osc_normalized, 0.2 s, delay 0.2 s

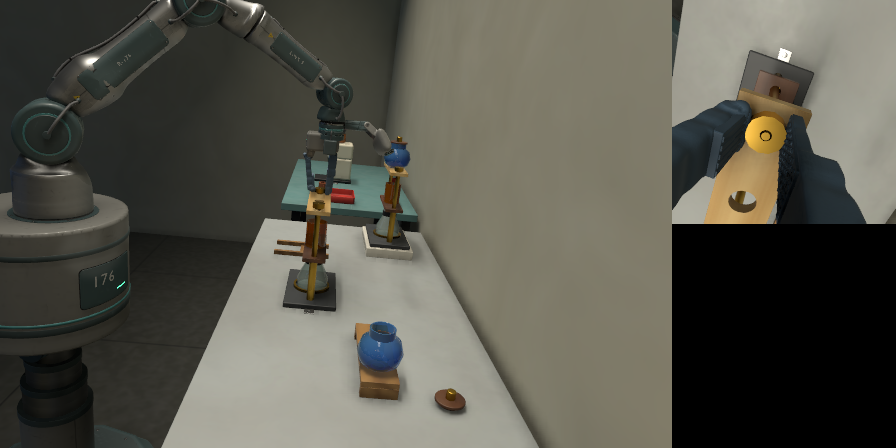R 509 410 258, 0 0 -100, 94 34 0, 26. Base. Camera 886 -836 557, -25 92 -29, 95 29 10

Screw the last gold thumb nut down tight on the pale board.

[0.002, -0.005, 0.000, 0.000, 0.000, -0.097, 0.69, 0.000, 0.000, 0.000]
